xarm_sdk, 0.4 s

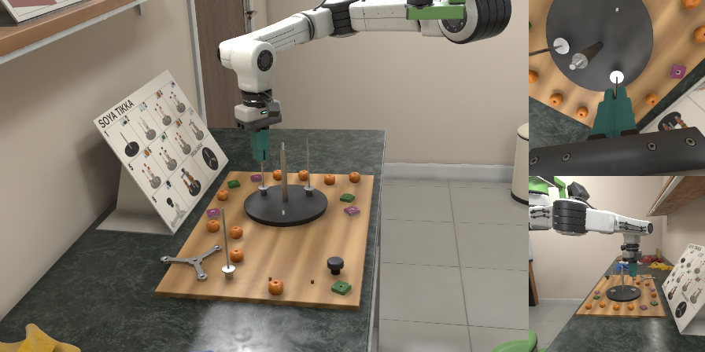R 779 44 954, 0 0 -100, 69 72 0, 3. Base. Camera 475 1347 1494, 20 -89 -41, -98 -20 -6
arm.set_servo_cartesian([779.5, 43.5, 954.0, -179.9, -0.2, 136.0])
arm.set_gripper_position(31)
base.move(0.0, 0.0, 0.0)

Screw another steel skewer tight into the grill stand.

arm.set_servo_cartesian([779.7, 44.3, 954.6, -179.9, -0.2, 84.4])
arm.set_gripper_position(4)
base.move(0.1, 0.0, 0.0)
